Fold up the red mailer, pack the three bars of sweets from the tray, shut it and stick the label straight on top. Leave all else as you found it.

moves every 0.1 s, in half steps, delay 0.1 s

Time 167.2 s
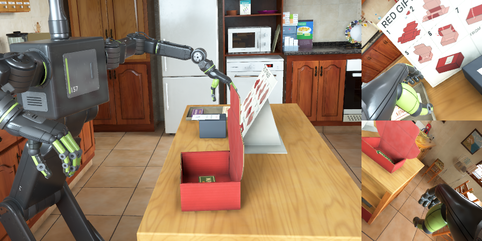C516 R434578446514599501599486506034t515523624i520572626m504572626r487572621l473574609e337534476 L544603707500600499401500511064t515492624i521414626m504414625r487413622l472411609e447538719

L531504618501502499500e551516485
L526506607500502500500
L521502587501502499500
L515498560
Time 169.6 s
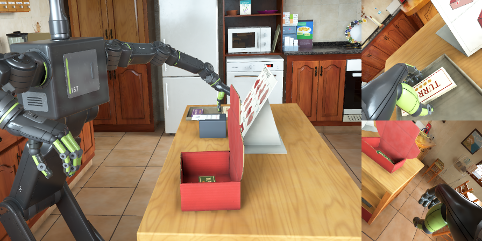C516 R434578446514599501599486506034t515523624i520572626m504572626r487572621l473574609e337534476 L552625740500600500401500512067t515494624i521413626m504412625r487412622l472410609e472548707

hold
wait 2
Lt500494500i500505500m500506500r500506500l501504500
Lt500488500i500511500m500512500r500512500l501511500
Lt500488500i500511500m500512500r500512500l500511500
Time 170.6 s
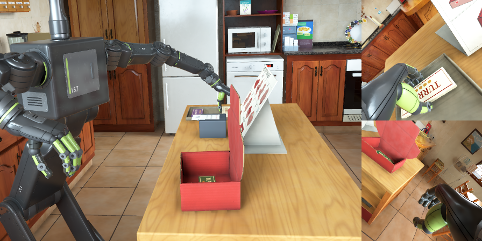C516 R434578446514599501599486506034t515523624i520572626m504572626r487572621l473574609e337534476 L552625740500600500401500512052t516489625i521422626m504423626r487423622l473424610e472548707

Li500510498m500505498
Lt500476495i500515498m500509499l500502500
Lr501504499
hold
hold
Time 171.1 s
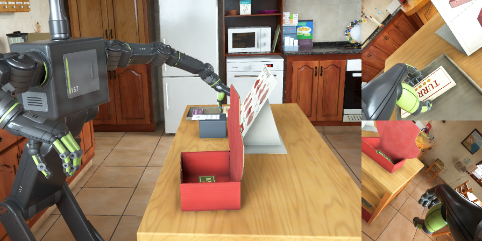C516 R434578446514599501599486506034t515523624i520572626m504572626r487572621l473574609e337534476 L552625740500600500401500512050t516485624i521421625m504421625r488421622l473425609e472548707

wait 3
L497486500
L497468500
L499442499
L499422499t499476495r500503500
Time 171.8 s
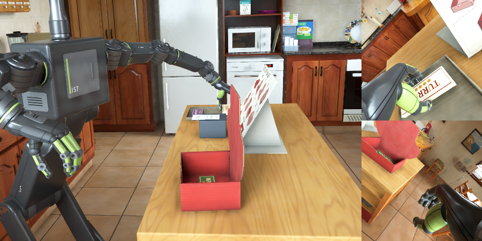C516 R434578446514599501599486506034t515523624i520572626m504572626r487572621l473574609e337534476 L552621740500600500401500512050t516485624i521421625m504421625r488421622l473425609e470547708

L496410498
L493408490
Re501500501 L488414470499500501500e455474523
L482422446
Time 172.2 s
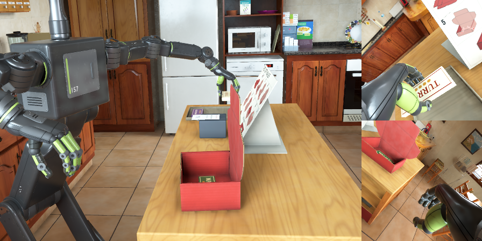C516 R434578446514599501599486506034t515523624i520572626m504572626r487572621l473574609e337534476 L552603739501600500401501512050t515485624i521421625m504421625r487421622l473425609e462542713

L476448416501498501500
L471474393
L467490380500498500500
L466496379
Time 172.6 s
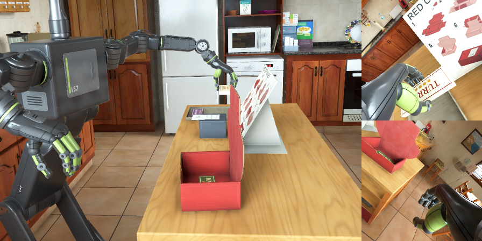C516 R434578446514599501599486506034t515523624i520572626m504572626r487572621l473574609e337534476 L546594720500600501401500511050t515485624i521421625m504421625r487421622l473425609e450535718

L466500376497498500500
L467500377
L467500377499496501500
L466500379
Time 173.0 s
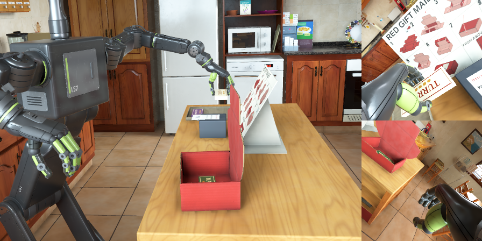C516 R434578446514599501599486506034t515523624i520572626m504572626r487572621l473574609e337534476 L539594694501600501400501510050t515485624i521421625m504421625r487421622l473425609e444530719

L466500379499498501500e517512498
L466500379499498501500e533524494
L467500380
L467500380499498501500
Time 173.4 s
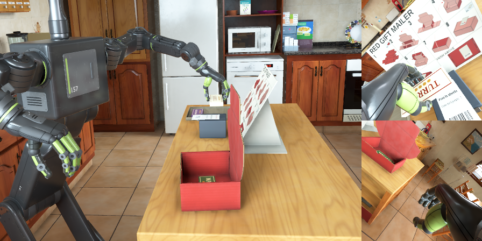C516 R434578446514599501599486506034t515523624i520572626m504572626r487572621l473574609e337534476 L531594667500600501400500508050t515485624i521421625m504421625r487421622l473425609e448532718

L467502380499496501500
L467500380
L466500379500498500500
L466500379501498501500
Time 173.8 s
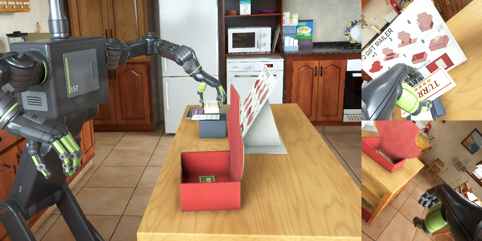C516 R434578446514599501599486506034t515523624i520572626m504572626r487572621l473574609e337534476 L524595641500600500400500505050t515485624i521421625m504421625r487421622l473425609e463539713

L467500380
L466500381500498500500
L466498381e594538387
L466498381500498500500e585530374
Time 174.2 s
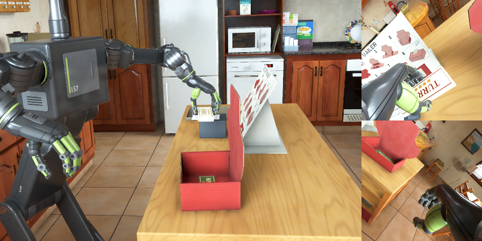C516 R434578446514599501599486506034t515523624i520572626m504572626r487572621l473574609e337534476 L517595614500600500400500504050t515485624i521421625m504421625r487421622l473425609e485551695

L466498381500498500500e571530365
L464500380499498501500e557520359
L467500380e547488363
L473498380500498500500e537456364
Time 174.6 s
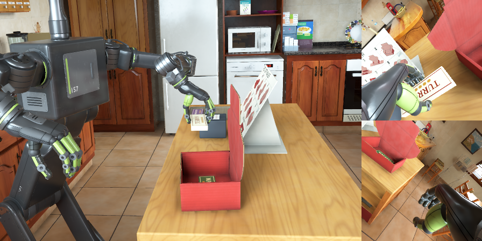C516 R434579445514599501599486506034t515523624i520572626m504572626r487572621l473574609e337534476 L510595588500600500400500502050t515485624i521421625m504421625r487421622l473425609e501557667

L483498379e524432365
L493500381e509438372
L504498381e494470380
L512500382e484492386
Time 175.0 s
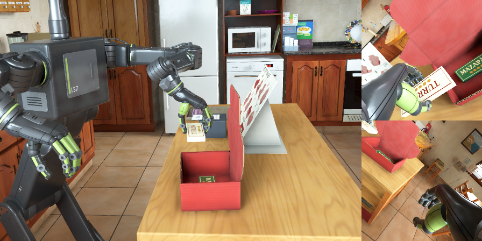C516 R434579445514599501599486506034t515523624i520572626m504572626r487572621l473574609e337534476 L507596561500600501400500501050t515485624i521421625m504421625r487421622l473425609e506545637

Re501500499 L518502382e475500389
L521502382e467504394
L521508387497500500500e460504398
L520526402e454520404
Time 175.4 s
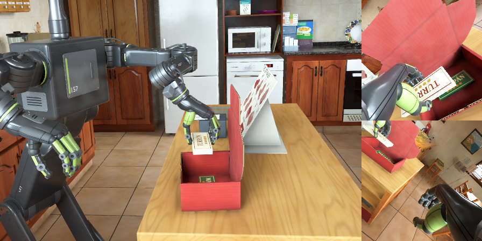C516 R434578445514599501599486506034t515523624i520572626m504572626r487572621l473574609e337534477 L511597534500600501400500501050t515485624i521421625m504421625r487421622l473425609e501544613

L513548435t499476496m501508498e462540439
L505568473e476550468
L503576497e486544488
L503572506e489542494
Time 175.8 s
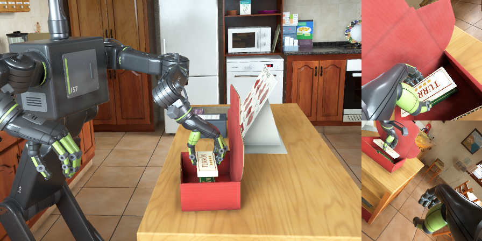C516 R434579445514599501599486506034t515523624i520572626m504572626r487572621l473574609e337534477 L513609522500600501400500500050t514486624i521422625m504421625r487421622l473425609e493551599

L501560504i499512498e486548494
L499546501e485544495
L497530503
L498518504
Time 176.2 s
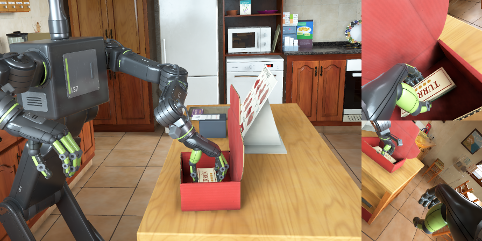C516 R434578445514599501599486506034t515523624i520572626m504572626r487572621l473574609e337534477 L513621522500600500400500501050t514486625i521422625m504421625r487421622l473425609e490560599

L501508504
hold
Lt502475495
hold
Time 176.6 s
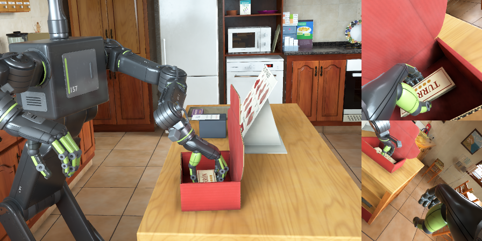C516 R433578446514599501599486506034t515523624i520572626m504572626r487572621l473574609e337534477 L513622522500600500400500501050t514486625i521422625m504422625r487421622l473425609e490561599

L500498503500500500500
hold
hold
hold
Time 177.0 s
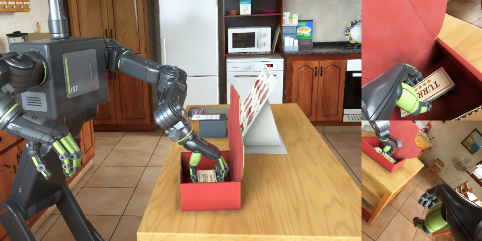C516 R434578445514599501599486506034t515523624i520572626m504572626r487572621l473574609e337534476 L513622522500600500400500501050t514486624i521422625m504422625r487421622l473425609e490561599

L498496504
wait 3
Lt502476496m500507499
L499498501t501489499i500506500m500503500r500502500
Lt500501500i500499500m500499500r500499500
Lt500502500i500498500m500498500r500497500l500497500
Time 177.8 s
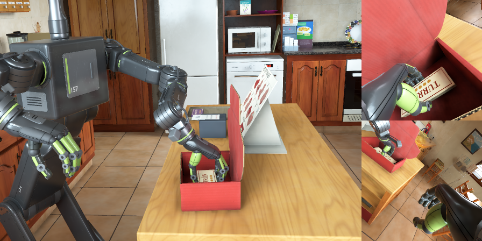C516 R434578445514599501599486506034t515523624i520572626m504572626r487572621l473574609e337534477 L513622522500600500400500501051t515487625i521421626m504421625r487421622l473425609e490561599

Lt500504500i500496500m500496500r500495500l500495500
Lt500509500i500490500m500490500r500491500l500487500
Lt500508500i500492500m500492500
Lt500504500
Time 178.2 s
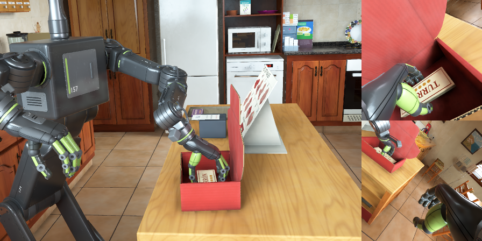C516 R434578445514599501599486506034t515523624i520572626m504572626r487572621l473574609e337534477 L513622522500600500400500501066t515494625i521413626m504413625r487413622l472414610e490561599

Ll500497499
Lt500499500
hold
L500492506
L500484506
L500458506
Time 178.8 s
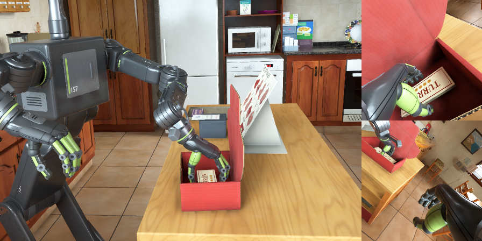C516 R434578445514599501599486506034t515523624i520572626m504572626r487572621l473574609e337534477 L513621522500600500400500501069t515495625i521411625m504411625r487411622l473410609e490561599

L498428504
L495406513
L493400531501500501500e523450522
L489422565e535458549
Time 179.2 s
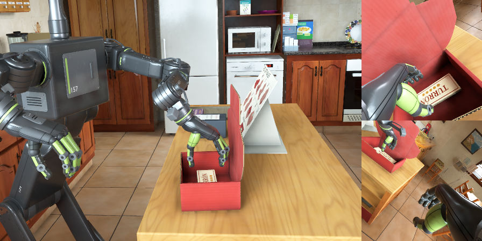C516 R434578445514599501599486506034t515523624i520572626m504572626r487572621l473574609e337534477 L513606524500600500400500501069t515495625i521411625m504411625r487411622l473410609e493555601

L487456600
L485482624
L481490632
L483494631e526486610
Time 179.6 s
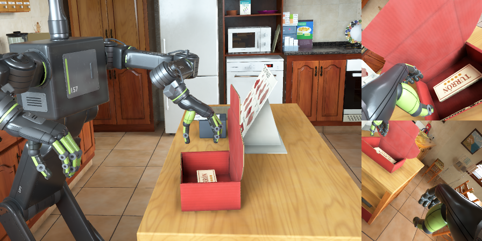C516 R434578445514599501599486506034t515523624i520572626m504572626r487572621l473574609e337534477 L510597545500600500400500501069t515495625i521411625m504411625r487411622l473410609e502550618

L484494630e519472614
L487496630e509478618
L491502631501502501500
L498504633
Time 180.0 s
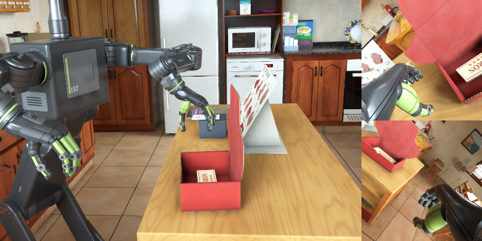C516 R434579445514599501599486506034t515523624i520572626m504572626r487572621l473574609e337534477 L508596573500600500400500501069t515495625i521411625m504411625r487411622l473410609e506547643

L503506635
L504506630501502501500e454490639
L504506630
L504506630500502500500
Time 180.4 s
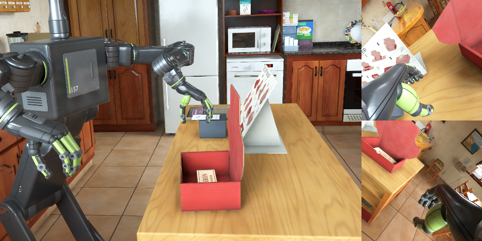C516 R434578446514599501599486506034t515523624i520572626m504572626r487572621l473574609e337534476 L508597601500600500400500502069t515495625i521411625m504411625r487411622l473410609e499546674

L504508630500502500500
L504504630500502500500
L506504632500502500500
L506506632500502500500
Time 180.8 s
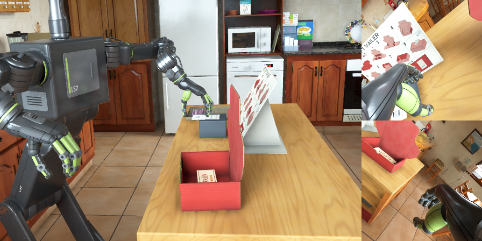C516 R434578446514599501599486506034t515523624i520572626m504572626r487572621l473574609e337534476 L510598629500600500400500504069t515495625i521411625m504411625r487411622l473410609e477543703

L504506630500502500500
L504504630500502500500e357470549
L506504629e372472530
L506506629500502500500e386476516
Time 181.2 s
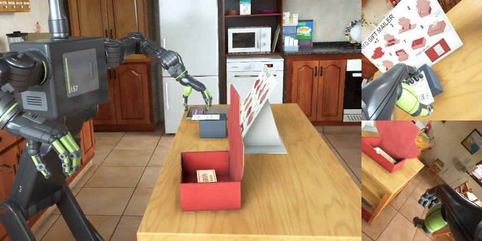C516 R433578446514599501599486506034t515523624i520572626m504572626r487572621l473574609e337534476 L511600657500600500400500506069t515495625i521411625m504411625r487411622l473410609e446537719

L506506629
L507504630501502499500
L507504630501502499500
L506506629500502500500e465476495
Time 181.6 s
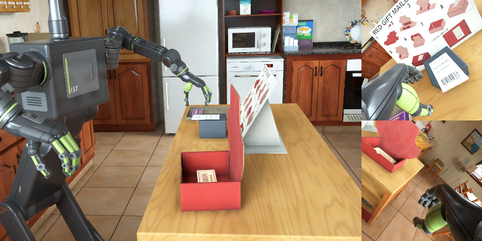C516 R433578446514599501599486506034t515523624i520572626m504572626r487572621l473574609e337534476 L512601685500600500400500508069t515495625i521411625m504411625r487411622l473410609e425530721

L507506628500502500500e473490498
L507504628501504499500e486506500
L507506628e491526503
L506506618500502500500
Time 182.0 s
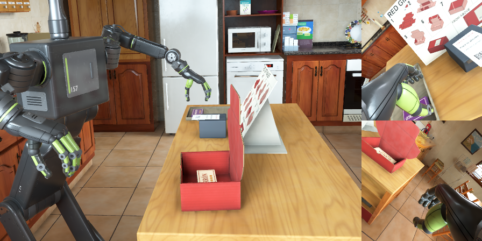C516 R433578446514599501599486506034t515523624i520572626m504572626r487572621l473574609e337534476 L514602713500600500400500509069t515495625i521411625m504411625r487411622l473410609e420528720

L504504603500504500500
L503502579
L503502550
L502500526
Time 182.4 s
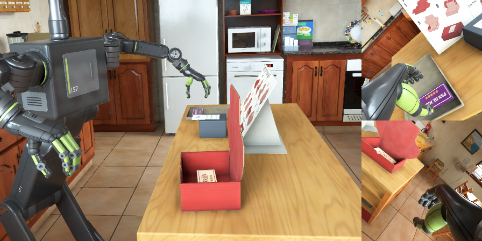C516 R433578446514599501599486506034t515523624i520572626m504572626r487572621l473574609e337534476 L515603733500600500401500511069t515495625i521411625m504411625r487411622l473410609e420536721

hold
hold
hold
hold
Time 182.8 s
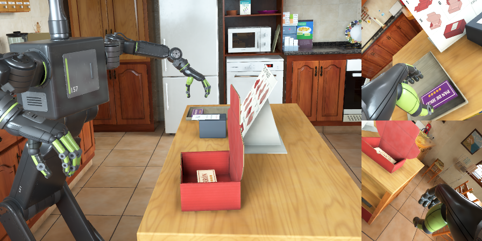C516 R433578446514599501599486506034t515523624i520572626m504572626r487572621l473574609e337534476 L515604736500600500401500511069t515495625i521411625m504411625r487411622l473410609e421537721

hold
L504500499
hold
hold
hold
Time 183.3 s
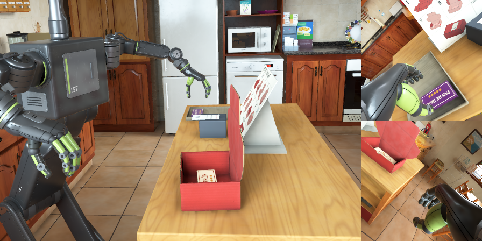C516 R433578446514599501599486506034t515523624i520572626m504572626r487572621l473574609e337534476 L515604735500600500401500511069t515495625i521411625m504411625r487411622l473410609e422537721

L499508499r500502500l500501500
L499522499t501494500i500503500m500502500
L500542497500498500500t500497500m500503500
L497558497t500492500i500504500
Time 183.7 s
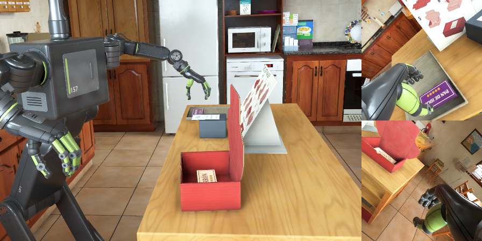C516 R433578446514599501599486506034t515523624i520572626m504572626r487572621l473574609e337534476 L515607735500600500401500511065t515493625i521413625m504412625r487413622l473414610e422538722

L497562497500498500500t500499500i500501500m500501500
L500558497t500502500i500499500l499496499
L501544499l499494498
L500526500l499496499
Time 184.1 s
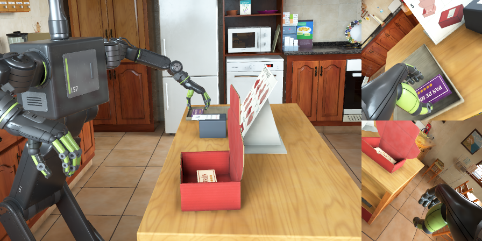C516 R433578446514599501599486506034t515523624i520572626m504572626r487572621l473574609e337534476 L515620735500600500400500510062t515491625i521414625m504414625r487413622l473413610e424542722

L499510499l499497499
L499502499
L501500499l500499500
L507498499l500498499
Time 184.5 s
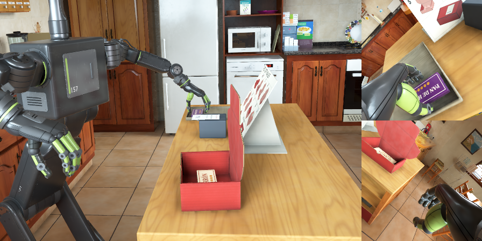C516 R433578446514599501599486506034t515523624i520572626m504572626r487572621l473574609e337534476 L514623735500600500400500509064t515493625i521414625m504414625r487413622l472411609e425544722

L510498499l500499500
L507498499l500501500
L507498499
L507498499
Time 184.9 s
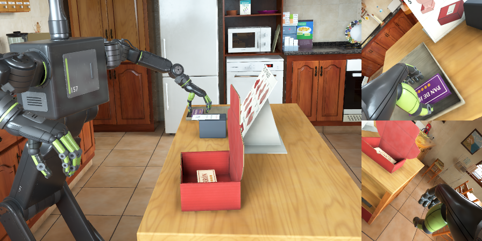C516 R433578446514599501599486506034t515523624i520572626m504572626r487572621l473574609e337534476 L516623735500600500400500509065t515493625i521414625m504414625r487413622l472411609e426544722

hold
L501500499
L501504499
L501506499t500499500
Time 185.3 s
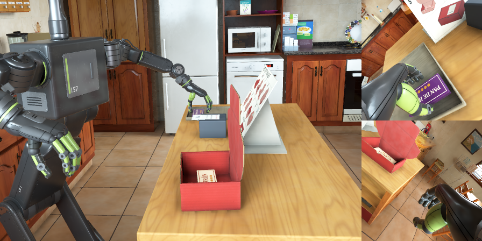C516 R433578446514599501599486506034t515523624i520572626m504572626r487572621l473574609e337534476 L517623735500600500400500509065t515493625i521414625m504414625r487413622l472412609e427544722

L501508499
L500508500
Lt500498499
hold
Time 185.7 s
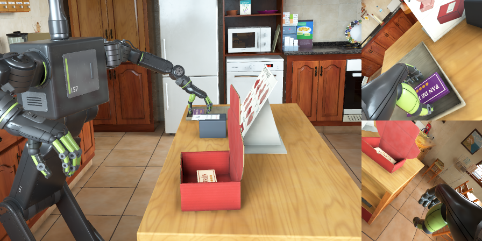C516 R433578446514599501599486506034t515523624i520572626m504572626r487572621l473574609e337534476 L517625735500600500400500509065t515493625i521414625m504414625r487413622l472412609e428545722

L501498499t500499500
hold
Lt500498500i500506500m500506500r500506500l500506500
Lt500499500i500512500m500512500r500512500l500512500
Li500512500m500512500r500512500l500511500
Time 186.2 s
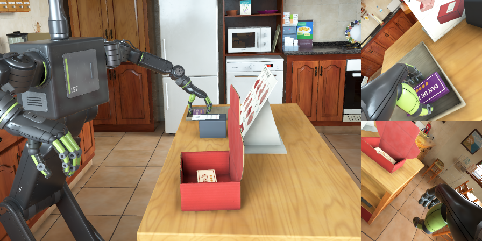C516 R433578446514599501599486506034t515523624i520572626m504572626r487572621l473574609e337534476 L517625735500600500400500509060t515492624i521417626m504417625r487417622l473416609e428545722

Lt500497500i500499500m500499500r500505500l500503500
Lt500490500i500499500m500496500
Lt501481499i500504499m500499499
Lt501476497i500510499m500504499r500502499
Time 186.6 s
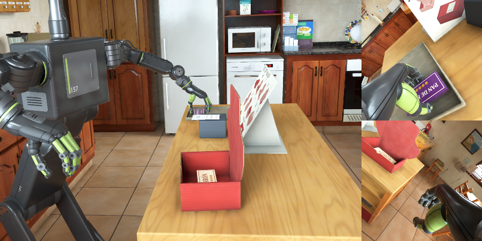C516 R433578446514599501599486506034t515523624i520572626m504572626r487572621l473574609e337534476 L517625735500600500400500509053t515488624i521421626m504420625r487423622l473422609e428545722

Li500511498r501505499
Lt501477496i500515498m500508499l500504500
hold
Lr500505499
Lt500476496
hold
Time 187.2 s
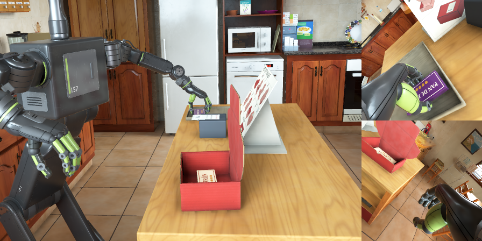C516 R433578446514599501599486506034t515523624i520572626m504572626r487572621l473574609e337534476 L517625735500600500400500509050t516487625i521422626m504422625r487423622l472426609e428545722

L500486500
L500468500
L499444499
L499422499
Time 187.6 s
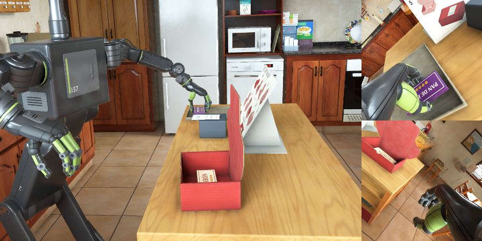C516 R434578446514599501599486506034t515523624i520572626m504572626r487572621l473574609e337534476 L517620735500600500400500510050t516487625i521422626m504422625r487424622l472426609e427543722

L499408496
L500406486
L498414460
L495428431500498500500
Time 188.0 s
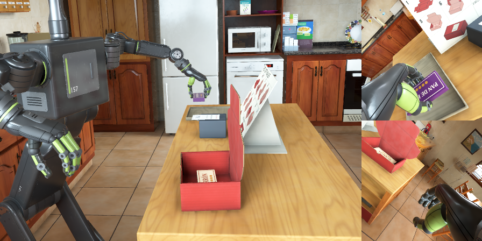C516 R433578446514599501599486506034t515523624i520572626m504572626r487572621l473574609e337534476 L517604734500600500400500509050t516487625i521422626m504422625r487424622l472426609e422536721

L493456402
L494480382500498500500e489462494
L494494374499498501500
L493500372
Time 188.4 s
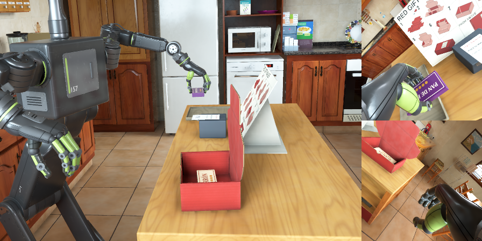C516 R433578446514599501599486506034t515523624i520572626m504572626r487572621l473574609e337534476 L515593711500600501400500508050t516487625i521422626m504422625r487424622l472426609e418527720

L492504371499498501500e520490501
L492500371e531510504
L493500372499496499500e548522504
L493500372e566530504
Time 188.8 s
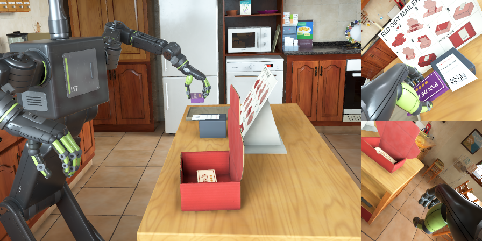C516 R433578446514599501599486506034t515523624i520572626m504572626r487572621l473574609e337534476 L513594683500600501400500507050t516487625i521422626m504422625r487424622l472426609e423524720

L494500371499498501500e586534501
L494500374499498501500e604538491
L493502372
L490502372499498501500
